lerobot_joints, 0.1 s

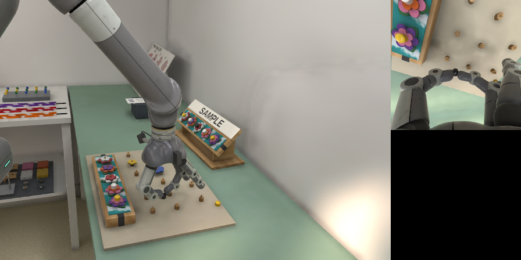R joints -6 27 1 113 -11 44 -40, 563 66 68, 4 2 -100, 82 57 4, 7, tips 0 -17 158, 30 108 169, 0 13 160, -30 110 169. Torso joints 707. Base. Camera 512 -727 585, 14 91 -38, 99 -13 7
{"j1.pos": -6.3, "j2.pos": 27.1, "j3.pos": 0.8, "j4.pos": 112.6, "j5.pos": -10.6, "j6.pos": 44.2, "j7.pos": -40.2, "grip.pos": 5, "thumb_x.pos": 0.0, "thumb_y.pos": -17.3, "thumb_z.pos": 158.1, "index_x.pos": 30.3, "index_y.pos": 108.4, "index_z.pos": 169.5, "middle_x.pos": 0.0, "middle_y.pos": 13.3, "middle_z.pos": 159.9, "ring_x.pos": -30.3, "ring_y.pos": 110.2, "ring_z.pos": 168.7, "t1.pos": 706.8, "forward.pos": 0.0, "left.pos": 0.0, "turn_left.pos": 0.0}

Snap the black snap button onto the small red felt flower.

{"j1.pos": -10.2, "j2.pos": 22.8, "j3.pos": 1.2, "j4.pos": 118.1, "j5.pos": -10.6, "j6.pos": 43.2, "j7.pos": -35.4, "grip.pos": 0, "thumb_x.pos": 0.0, "thumb_y.pos": -12.6, "thumb_z.pos": 155.7, "index_x.pos": 30.3, "index_y.pos": 101.1, "index_z.pos": 173.3, "middle_x.pos": 0.0, "middle_y.pos": 5.4, "middle_z.pos": 155.8, "ring_x.pos": -30.3, "ring_y.pos": 104.5, "ring_z.pos": 172.1, "t1.pos": 706.8, "forward.pos": 0.0, "left.pos": 0.0, "turn_left.pos": 0.0}
